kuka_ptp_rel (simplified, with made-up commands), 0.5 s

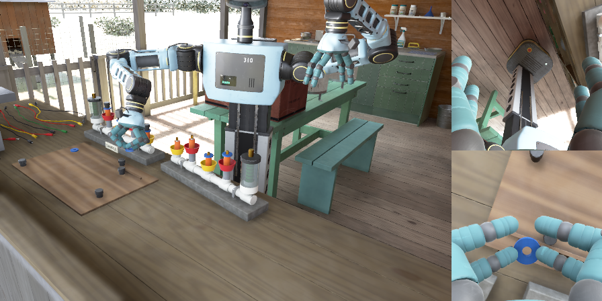R joints 80 71 -89 121 -120 68 -33, 506 -273 992, 47 -1 -88, -2 -100 0, 13, tips 19 -15 109, 19 15 109, -19 17 111, -19 -17 110. L joints 161 72 -125 110 -59 115 -11, 349 339 1254, 0 0 -100, 64 -77 0, 112, tips 19 66 131, 19 -66 131, -19 -66 131, -19 66 131. Torso joints 751. Base. Camera 1413 355 1465, -88 -27 -40, -31 95 3

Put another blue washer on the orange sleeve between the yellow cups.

R: PTP_REL {A1 6.94, A2 -14.63, A3 1.70, A4 2.29, A5 4.85, A6 9.13, A7 5.57}
R: GRIP(13.7)
R: SET_middle({middle_x 0.0, middle_y -1.4, middle_z -2.1})
R: SET_ring({ring_x 0.0, ring_y 1.6, ring_z -1.6})
L: PTP_REL {A1 0.13, A2 -0.33, A3 0.16, A4 -0.43, A5 0.28, A6 0.25, A7 -0.06}
SET_torso({t1 -2.8})
